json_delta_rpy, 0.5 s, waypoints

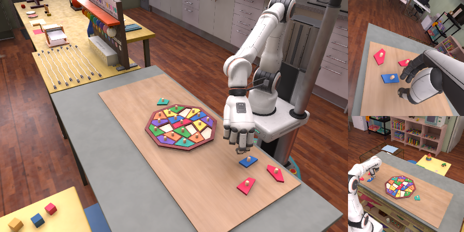R 490 277 84, 0 -1 -100, 52 85 -1, 25, tips 21 43 177, 34 89 178, 9 90 178, -14 57 93, -31 55 84. Base. Camera 1097 796 797, -41 -69 -60, -85 52 -1

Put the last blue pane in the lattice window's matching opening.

{"arm": {"position": {"x": -18.2, "y": 39.0, "z": -18.7}, "rotation": {"roll": 0.4, "pitch": -0.5, "yaw": -9.5}, "grip": 0.19, "thumb": {"thumb_x": 0.1, "thumb_y": -0.3, "thumb_z": -0.1}, "index": {"index_x": 0.0, "index_y": 0.8, "index_z": 0.1}, "middle": {"middle_x": 0.0, "middle_y": 0.4, "middle_z": 0.1}, "ring": {"ring_x": -0.1, "ring_y": -0.1, "ring_z": 0.1}, "little": {"little_x": 0.4, "little_y": 0.1, "little_z": -0.7}}, "base": {"forward": -0.1, "left": -0.1, "turn_left": 0.0}}
